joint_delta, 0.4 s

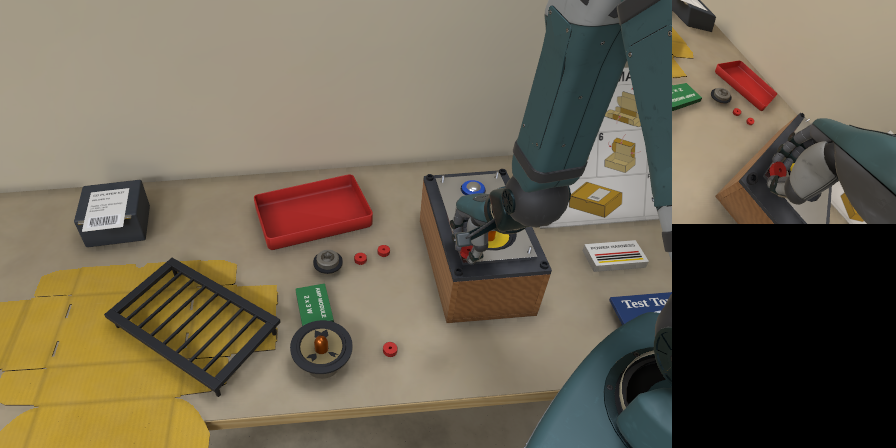R joints 36 37 139 -33 0, 399 -229 149, 0 0 -100, 81 -59 0, 16, tips 15 31 124, 24 62 125, 7 63 125. Torso joints 795. Base. Camera 110 386 839, 49 -53 -69, -75 -66 -3

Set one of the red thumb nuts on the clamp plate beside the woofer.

R500505498497500507t500496500i500504500m500504500 B500500500
